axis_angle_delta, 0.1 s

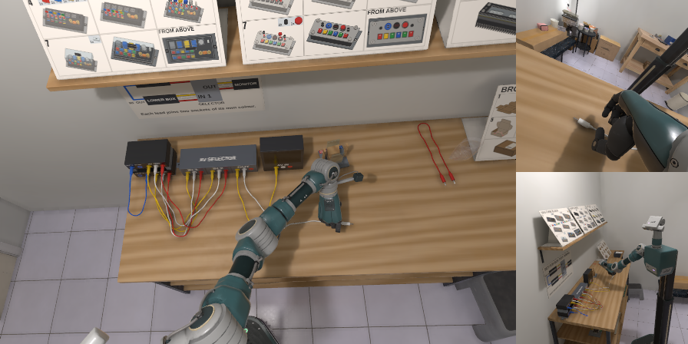R 160 -655 44, -17 -17 -97, -74 67 1, 11, tips 17 28 106, 18 65 108, 7 43 74, -10 40 66, -22 39 60. Base. Camera -30 -301 1276, 38 -18 -91, -60 -79 -10

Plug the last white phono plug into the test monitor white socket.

position: -0.9 -1.0 -1.8; rotation: 0.05 0.03 -1.00 0.5; gripper: 1.1; thumb: 0.0 0.0 0.1; index: 0.0 0.0 0.0; middle: 0.0 0.0 0.0; ring: 0.0 0.0 0.0; little: 0.0 0.0 0.0
base: 0.0 0.0 0.0
